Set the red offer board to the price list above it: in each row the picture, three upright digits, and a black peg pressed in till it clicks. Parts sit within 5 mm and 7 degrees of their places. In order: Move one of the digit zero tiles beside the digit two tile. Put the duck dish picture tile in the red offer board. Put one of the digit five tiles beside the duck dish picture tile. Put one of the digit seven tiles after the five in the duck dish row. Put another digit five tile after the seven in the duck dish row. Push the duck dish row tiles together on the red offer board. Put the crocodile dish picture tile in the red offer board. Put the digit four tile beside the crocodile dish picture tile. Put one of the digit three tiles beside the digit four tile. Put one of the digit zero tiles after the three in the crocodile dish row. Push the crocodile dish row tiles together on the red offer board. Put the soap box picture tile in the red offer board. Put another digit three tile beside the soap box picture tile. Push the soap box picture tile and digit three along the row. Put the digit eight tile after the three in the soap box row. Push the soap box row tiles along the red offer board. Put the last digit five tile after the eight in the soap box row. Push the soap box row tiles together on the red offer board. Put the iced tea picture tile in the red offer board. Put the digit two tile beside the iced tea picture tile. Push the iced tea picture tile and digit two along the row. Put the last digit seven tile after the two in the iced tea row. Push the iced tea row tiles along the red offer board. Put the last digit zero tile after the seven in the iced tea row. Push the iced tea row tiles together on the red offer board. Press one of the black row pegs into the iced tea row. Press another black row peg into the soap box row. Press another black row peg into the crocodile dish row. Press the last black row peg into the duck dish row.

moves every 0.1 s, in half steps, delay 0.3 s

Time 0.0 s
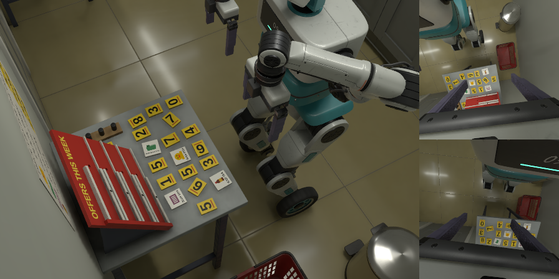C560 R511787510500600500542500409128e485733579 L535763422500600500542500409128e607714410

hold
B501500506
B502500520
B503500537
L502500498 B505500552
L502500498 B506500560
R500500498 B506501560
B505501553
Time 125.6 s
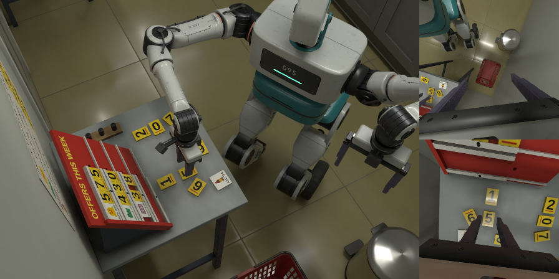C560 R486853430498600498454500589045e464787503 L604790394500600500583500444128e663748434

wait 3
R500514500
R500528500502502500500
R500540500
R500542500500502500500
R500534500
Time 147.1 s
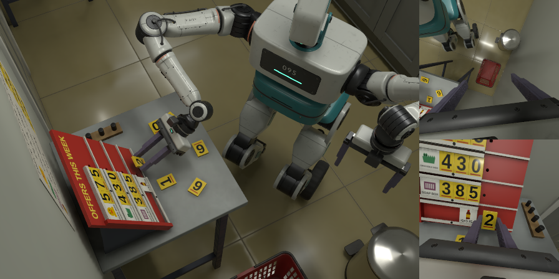C560 R448849431427557462454500589039e458786516 L604790394500600500583500444128e663748434

R479516489e500502498
R479520489
R485518492
R490512497
R496504499500498500510
R500500500500498500509
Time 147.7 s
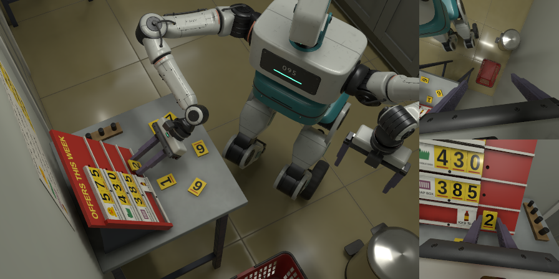C560 R445852429427557462454500589039e458787515 L604790394500600500583500444128e663748434

R500500500500500500500
R500500500
hold
hold
R502500498
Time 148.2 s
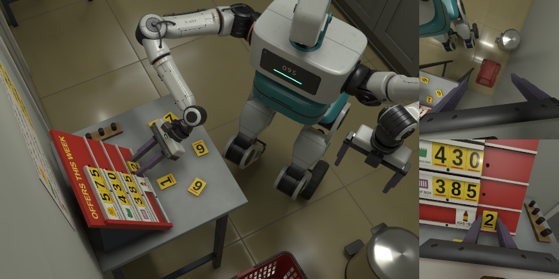C560 R444853429427557462454500589046e458788516 L604790394500600500583500444128e663748434

R510500487
R516502472
R525502455
R528500446
R526500451
R519500464
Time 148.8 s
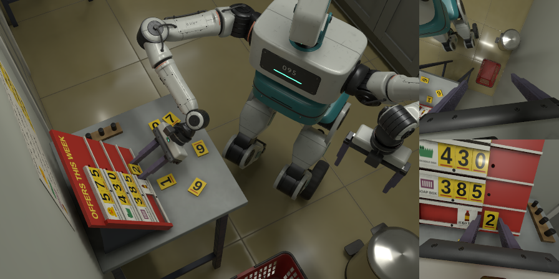C560 R447853423427557462454500589048e461788509 L604790394500600500583500444128e663748434

R511498481
hold
R500500500
hold
hold
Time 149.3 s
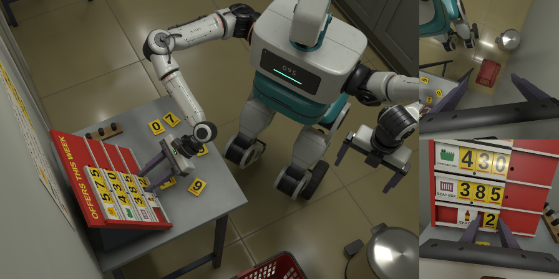C560 R452853415427557462454500589048e465789502 L604790394500600500583500444128e663748434

R513490506e504486499
R528480518498502498500
R538476542496508485500
R539480564492518471500
R532492582488528458500
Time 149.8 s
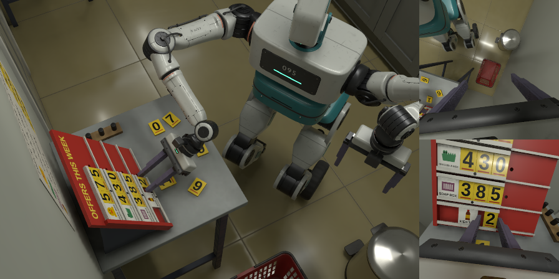C560 R454851416427557462454500589048e465788502 L604790394500600500583500444128e663748434

R525506593485536449500e464504576
R520512596488542446500e468506580
R520510596490544446500e471512585
R520510596494546448500e478514582
R520512596498550449500e484514577
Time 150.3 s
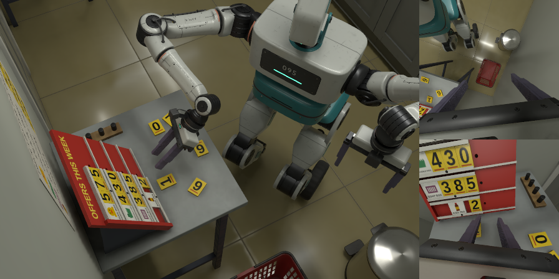C560 R463849439446579472484524596048e457786519 L604790394500600500583500444128e663748434

R520512596503552452500
R518510596505552454500
R518510596508552457500
R519510590512552459500
R518510571511542467500
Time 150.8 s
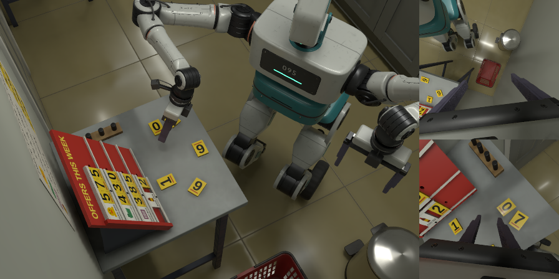C560 R468852463473595486534523591048e453790537 L604790394500600500583500444128e663748434

R511506550509528477500
R504502527506514489500
hold
R500502500502502500500
hold
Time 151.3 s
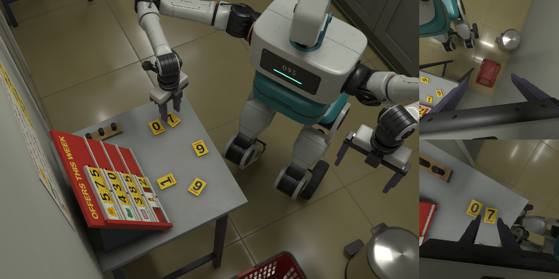C560 R472854482500600499569501573048e453795555 L604790394500600500583500444128e663748434

R500500500
hold
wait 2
R500514500
R500528500
R502538500
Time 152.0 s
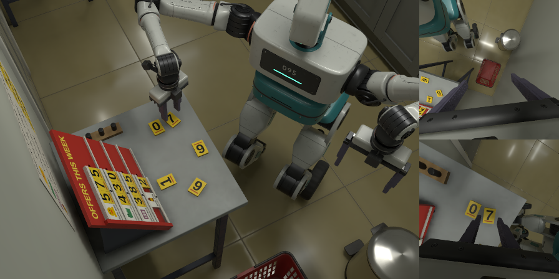C560 R472854482500600500569500572048e453795554 L604790394500600500583500444128e663748434

R502542500
R500536500
R500524500
R500512500
hold
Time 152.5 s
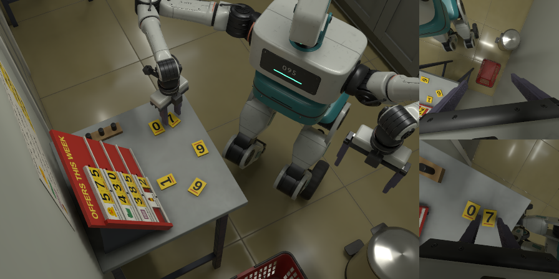C560 R472862482500600500569500572048e452797554 L604790394500600500583500444128e663748434

R500502500500500500460
R500502500500500500460
R500502500500500502460
hold
R500502500500500500490
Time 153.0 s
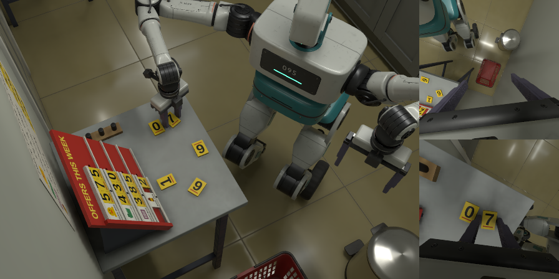C560 R472865482500600500569500572048e452798555 L604790394500600500583500444128e663748434

R500502498500500500490
R500502498500500500490
hold
hold
hold
hold
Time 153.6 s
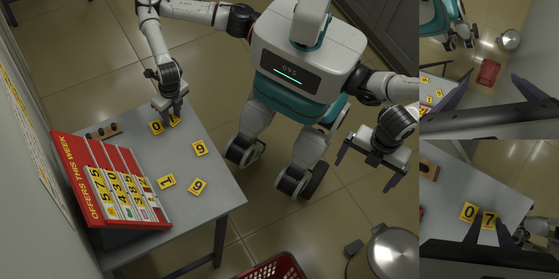C560 R472865482500600500569500572039e452798554 L604790394500600500583500444128e663748434

R498484498e500490500
R497466493497496504500e501484496
R488454474494480513500e500476484
R479454452492464525500e499474464
R469466437491456535500
R466482428490452539500
R465490426494450542500
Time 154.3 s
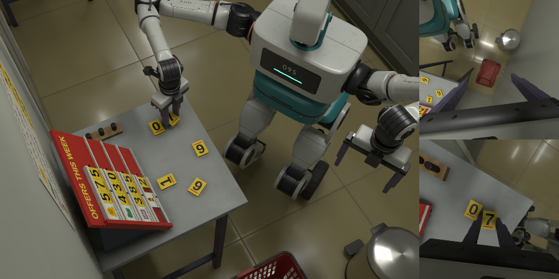C560 R470857478493600496561507579039e452794551 L604790394500600500583500444128e663748434

R467490426495450544500
R467490426499452546500
R467488426503454547500
R465488426507456550500e508488445
R465488426509458550500e513486443
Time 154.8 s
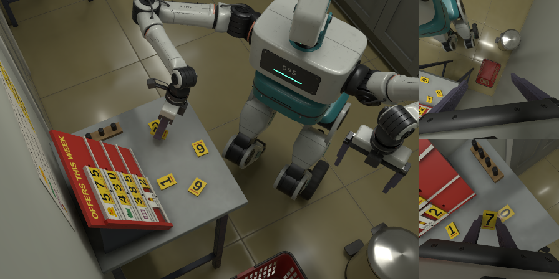C560 R462853460464592482518526595039e452791540 L604790394500600500583500444128e663748434

R467488426511462550500e515488442
R468490432513466550500
R474492446510474540500
R481496463508482527500
R491498482504490515500
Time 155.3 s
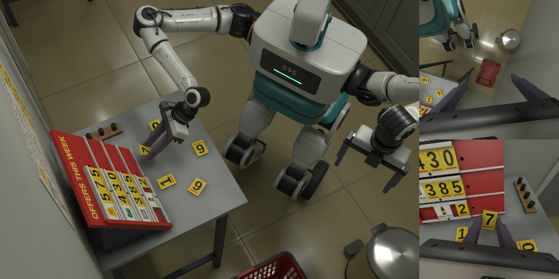C560 R453850440437570468469515594039e455788524 L604790394500600500583500444128e663748434

hold
hold
hold
hold
hold
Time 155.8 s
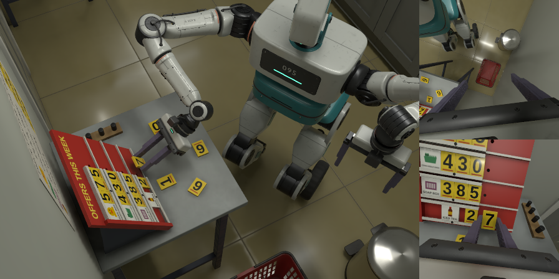C560 R449848431427557462453500588039e457788517 L604790394500600500583500444128e663748434

hold
R489508494
R479516491
R479522491
R483520491
R490512497
R498504500500500498510
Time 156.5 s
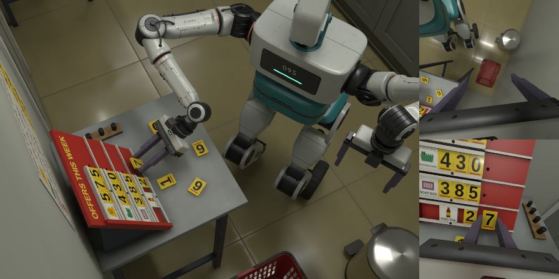C560 R446850430427557462454500589039e457789517 L604790394500600500583500444128e663748434

R502500500500500498509
hold
hold
hold
hold
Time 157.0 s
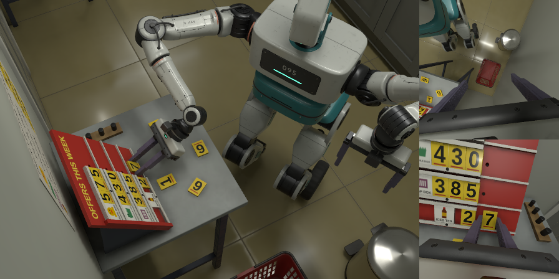C560 R444853429428558462454500589039e457791517 L604790394500600500583500444128e663748434

R500500498
R508500485
R517500470
R525500455
R528500448e526498445
R525500453e526498451
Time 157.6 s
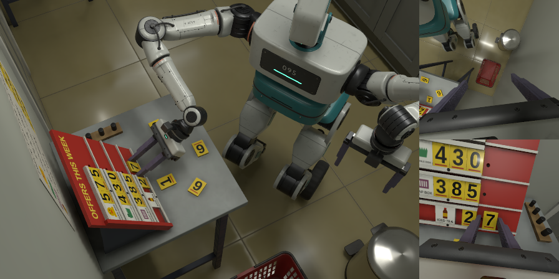C560 R445853428428558462454500589048e457791515 L604790394500600500583500444128e663748434

R519500464e519502464
R511500479
R503500492
hold
hold
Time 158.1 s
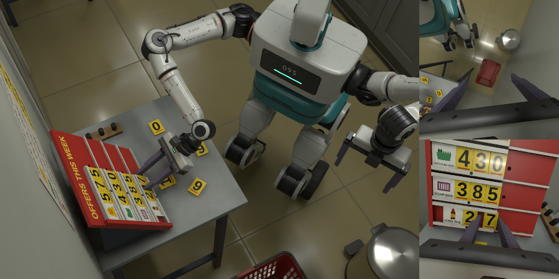C560 R452853416428558462454500589048e464791502 L604790394500600500583500444128e663748434

hold
R513490508
R526480518498502498500
R533476539492512485500
R532480557486522470500
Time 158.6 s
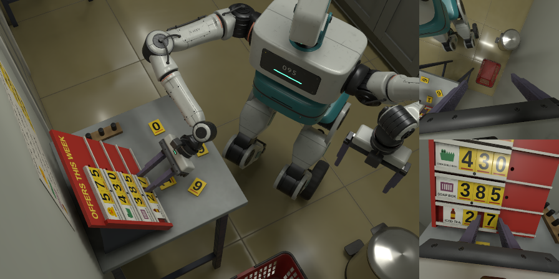C560 R453852416428558462454500589048e464791503 L604790394500600500583500444128e663748434

R518490567484530459500
R506502570481538453500e470504564
R501510571483542451500e474506563
R501510571485544451500
R500510571489548454500
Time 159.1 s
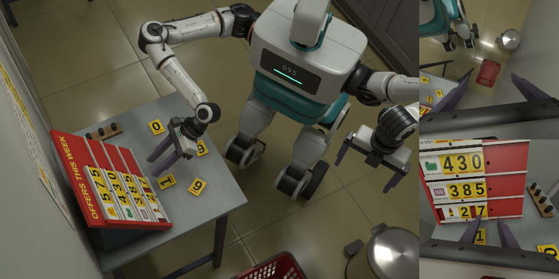C560 R459848429437570467473519594048e460790510 L604790394500600500583500444128e663748434

R500510571491550454500
R501510571494552457500
R501510571498552459500
R500508569500552460500
R500508569504554462500
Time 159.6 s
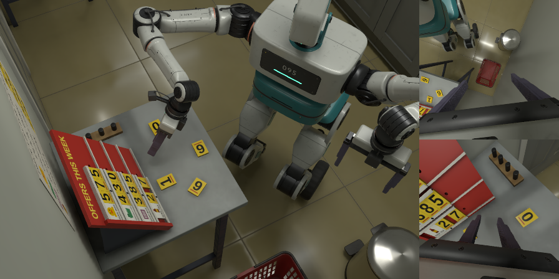C560 R459851448461590479527532591048e453793528 L604790394500600500583500444128e663748434

R502508569507556465500e499502544
R500508565509552467500
R500506553508540475500
R501504536507528483500
R499502518505516491500
